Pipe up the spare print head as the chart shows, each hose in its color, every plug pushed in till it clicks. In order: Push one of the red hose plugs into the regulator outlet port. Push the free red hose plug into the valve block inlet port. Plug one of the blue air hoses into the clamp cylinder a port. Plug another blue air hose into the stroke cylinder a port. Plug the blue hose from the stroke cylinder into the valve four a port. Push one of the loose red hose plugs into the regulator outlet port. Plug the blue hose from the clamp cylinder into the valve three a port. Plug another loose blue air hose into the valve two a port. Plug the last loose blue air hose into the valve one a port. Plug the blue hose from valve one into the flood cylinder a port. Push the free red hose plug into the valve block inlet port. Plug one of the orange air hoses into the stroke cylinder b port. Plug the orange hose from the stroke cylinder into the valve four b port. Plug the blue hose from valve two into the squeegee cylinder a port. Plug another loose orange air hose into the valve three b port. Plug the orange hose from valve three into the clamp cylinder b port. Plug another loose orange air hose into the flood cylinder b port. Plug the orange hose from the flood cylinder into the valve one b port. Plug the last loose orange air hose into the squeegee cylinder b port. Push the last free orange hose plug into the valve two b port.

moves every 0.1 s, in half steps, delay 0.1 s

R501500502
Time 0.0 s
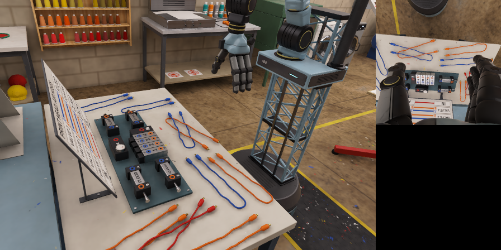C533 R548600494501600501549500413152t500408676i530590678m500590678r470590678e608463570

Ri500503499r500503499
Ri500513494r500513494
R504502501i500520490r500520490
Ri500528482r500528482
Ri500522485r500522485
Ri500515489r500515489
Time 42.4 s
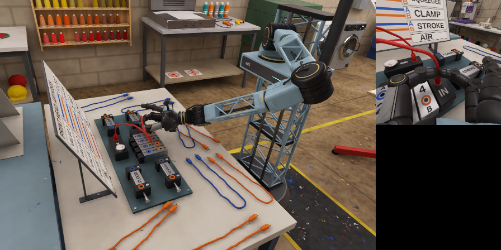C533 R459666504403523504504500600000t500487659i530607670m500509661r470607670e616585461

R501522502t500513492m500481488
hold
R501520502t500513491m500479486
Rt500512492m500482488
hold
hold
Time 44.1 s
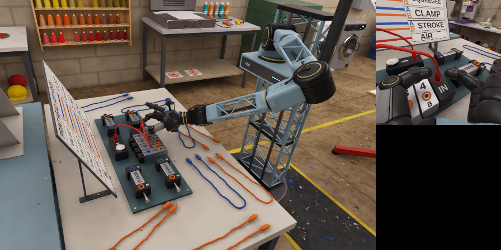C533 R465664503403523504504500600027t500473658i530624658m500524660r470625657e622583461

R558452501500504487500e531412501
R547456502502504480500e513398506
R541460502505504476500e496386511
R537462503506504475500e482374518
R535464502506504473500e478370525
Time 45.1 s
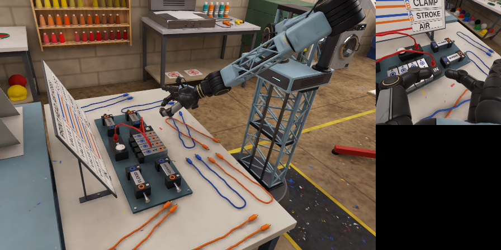C533 R483644507419558511506490599027t500474658i530624658m500524660r470625657e621523474

R496468534508500473500e420396563
R477482549509498471500e392410567
R460492557511496472500e373420574
R457494560511494472500e369428581
R462494557508494473500e376438584
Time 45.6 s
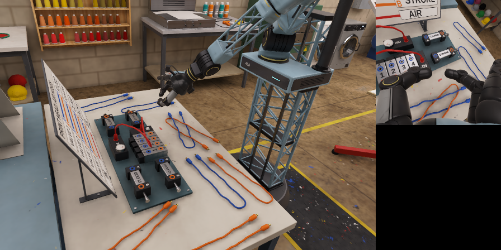C533 R477640518434574514500481598027t500474658i530624658m500524660r470625657e599499491

R462496555508494475500
R465500554508494475500
R466500550507494477500
R465500552507492477500
R465502552507492477500e405484580
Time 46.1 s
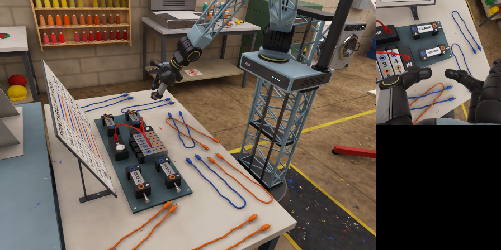C533 R469639531449585516490475596027t500474658i530624658m500524660r470625657e577488511

R463502553505490476500e410494575
R463504553505490476500e418502565
R465504554505490476500e422510556
R459508561506488475500e418520550
R452516569507486471500e409534543
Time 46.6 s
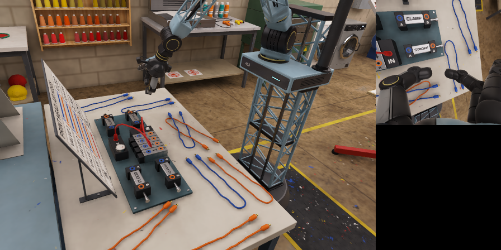C533 R459640544466592517476474593027t500474658i530624658m500524660r470625657e560486528

R447524578507484469500e404550533
R441536584506482466500e397572523
R435548591504478466500e388594518
R431558596504476466500e379606532
R430564598504476468500e380608551
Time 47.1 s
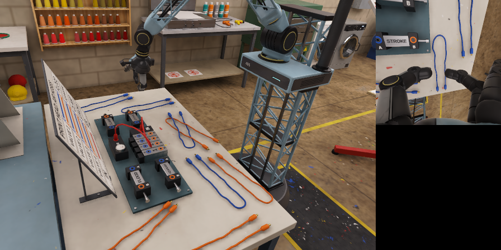C533 R445650565491598518453480586026t500474658i530624658m500524660r470625657e536502537

R430564600501478471500e383612567
R430566600500480473500e390620573
R430570600499484477500
R433574595500486481500
R450574575499490489500
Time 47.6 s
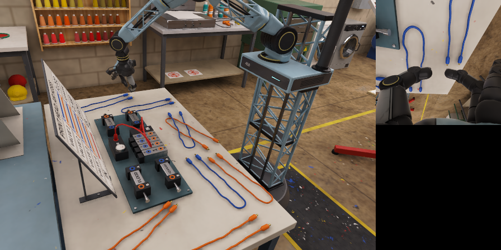C533 R427667590512598518437493577027t500474658i530624658m500524660r470625657e511528556

R472570544499494496500
R491550516
R499524502
hold
hold
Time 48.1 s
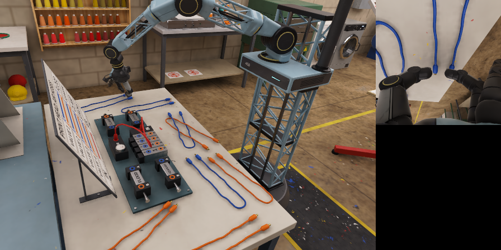C533 R423678596514597518434495575026t500474658i530624658m500524660r470625657e506539561

hold
hold
R502500499
hold
hold
R502502501
